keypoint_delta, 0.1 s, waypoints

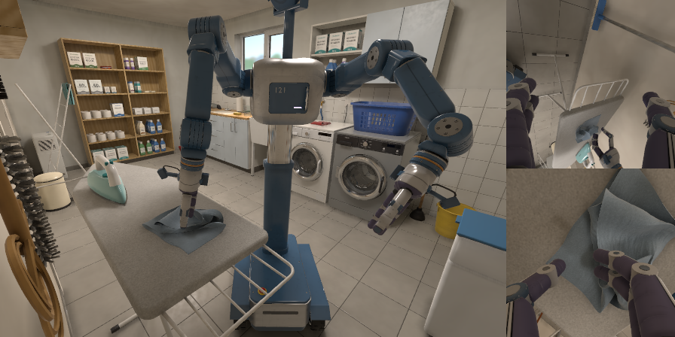R -187 345 566, -20 98 2, -11 -4 99, 34, tips 0 -40 146, 12 11 147, -12 11 146. L 267 284 421, -58 79 -20, -44 -51 -75, 126, tips 0 75 145, 12 -74 147, -12 -74 147. Camera 1296, 0 34 94, 100 0 0

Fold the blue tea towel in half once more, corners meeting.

R500515499501502500498498508t500500500i500500500m500501500 L500500499499501501500500501
